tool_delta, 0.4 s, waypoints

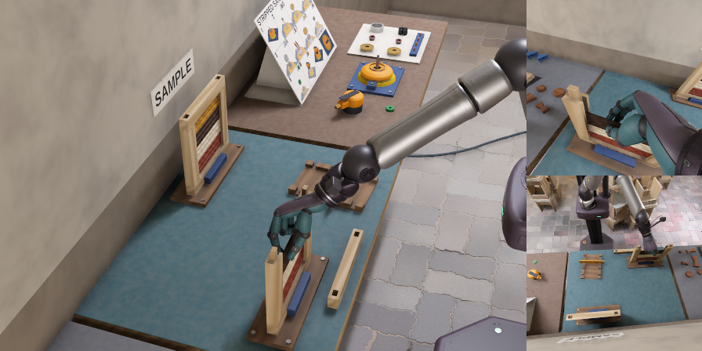R 25 990 1066, -19 87 -45, -94 -3 34, 5, tips 16 37 124, 24 57 125, 6 57 125, -10 40 60, -21 38 54. Base. Camera 1999, -1 60 80, 100 2 0

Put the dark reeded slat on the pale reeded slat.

R501500500500500500511t500494500i500506500m500506500r500500500l500500500 B500501500
